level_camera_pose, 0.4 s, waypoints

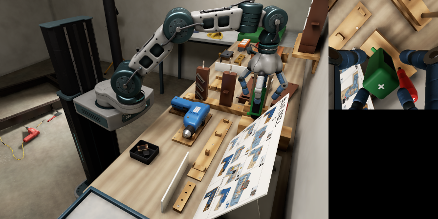R 344 416 723, 6 100 -1, 87 -5 -49, 79, tips 0 -49 157, 49 0 157, 0 49 157, -49 0 157. Base. Camera 624, -2 55 83, 100 3 0
R586604431506600499587495451079t500500500i500500500m500500500r500500500 B500500500

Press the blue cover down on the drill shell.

R585591431519598495584481450081t500499500i501500500m500501500r499500500
